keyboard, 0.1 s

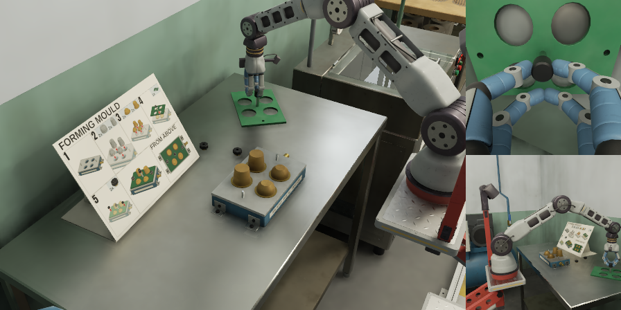R 76 911 1603, 0 100 0, 17 1 -99, 18, tips 18 -18 145, 18 16 146, -18 6 143, -18 -5 143. Base. Camera 981, 0 60 80, 100 0 0

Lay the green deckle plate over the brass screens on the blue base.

> r2 x14
